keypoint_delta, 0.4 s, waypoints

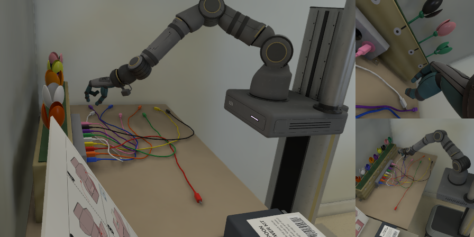R -271 339 1079, -33 91 24, -94 -33 -4, 9, tips 13 24 104, 13 55 105, 6 36 62. Base. Camera 413, 3 33 94, 100 -10 0

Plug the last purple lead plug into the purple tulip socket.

R475533562498468572493480544t501500500i500500500m500500499
